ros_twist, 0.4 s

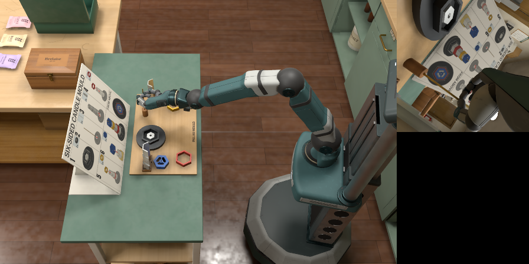R 799 -19 148, 79 -58 -19, 59 80 0, 0, tips 18 37 106, 19 51 108, 6 43 72. Base. Camera 380 983 1418, 10 -56 -82, -98 -21 2

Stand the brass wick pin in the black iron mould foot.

twist: {linear: {x: -0.002, y: 0.005, z: 0.033}, angular: {x: 0.00, y: 0.00, z: 0.00}}
gripper: {position: 0.000}
thumb: {thumb_x: -0.002, thumb_y: 0.003, thumb_z: -0.001}
index: {index_x: 0.000, index_y: 0.000, index_z: 0.000}
middle: {middle_x: 0.000, middle_y: 0.000, middle_z: -0.009}
cmd_vel: {linear: {x: 0.000, y: 0.000}, angular: {z: 0.000}}
